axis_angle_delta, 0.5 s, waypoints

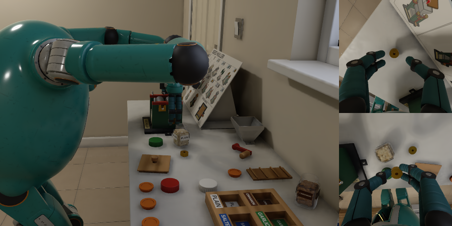R 386 -213 929, 0 0 -100, -38 -92 0, 16, tips 0 -17 144, 12 16 146, -12 18 146. L 621 230 871, 0 0 -100, 41 -91 0, 45, tips 0 32 145, 12 -31 147, -12 -30 147. Base. Camera -103 -1102 1284, 45 84 -32, 89 -46 2

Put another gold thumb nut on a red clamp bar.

right position: 1.2 14.1 5.5; rotation: -0.01 0.00 1.00 19.7; gripper: 0.1; thumb: 0.0 0.9 -0.4; index: 0.0 -0.6 -0.3; middle: 0.0 -0.9 -0.3
left position: 0.0 0.0 0.0; thumb: 0.0 0.0 0.0; index: 0.0 0.0 0.0; middle: 0.0 0.0 0.0
base: 0.0 0.0 0.0
